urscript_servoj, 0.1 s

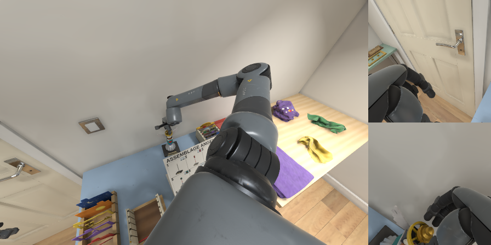R joints 27 97 -54 108 -133 46 -102, 476 -436 223, -2 -1 -100, 85 -52 -1, 39, tips 17 19 123, 26 75 125, 6 74 124, -13 40 65. L joints 48 79 -51 116 -129 67 -88, 546 209 331, 11 -26 -96, -85 -52 4, 26, tips 17 -17 123, 26 -75 125, 6 -43 75, -13 -40 66. Torso joints 845. Base. Head -55 45. Camera 96 -67 803, 41 -58 -70, -82 -57 0
servoj([0.4789, 1.6992, -0.9467, 1.8928, -2.3148, 0.8041, -1.7788]) # right
rq_move(152) # right
set_thumb([0.017, 0.019, 0.123]) # right
set_index([0.026, 0.075, 0.125]) # right
set_middle([0.006, 0.074, 0.124]) # right
set_ring([-0.013, 0.040, 0.065]) # right
servoj([0.8299, 1.3768, -0.8869, 2.0324, -2.2498, 1.1704, -1.5273]) # left
rq_move(187) # left
set_thumb([0.017, -0.017, 0.123]) # left
set_index([0.026, -0.075, 0.125]) # left
set_middle([0.006, -0.043, 0.075]) # left
set_ring([-0.013, -0.040, 0.066]) # left
set_torso([0.845])
set_base([0.000, 0.000, 0.0000])
set_head([-0.9608, 0.7791])

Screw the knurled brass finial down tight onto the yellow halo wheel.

servoj([0.4606, 1.7621, -1.0107, 1.8251, -2.1052, 0.4705, -2.2279]) # right
rq_move(153) # right
set_index([0.027, 0.075, 0.125]) # right
set_ring([-0.013, 0.040, 0.066]) # right
servoj([0.8302, 1.3770, -0.8868, 2.0334, -2.2505, 1.1717, -1.5265]) # left
set_thumb([0.016, -0.017, 0.123]) # left
set_middle([0.006, -0.044, 0.074]) # left
set_ring([-0.013, -0.041, 0.066]) # left
set_base([0.000, 0.000, -0.0001])
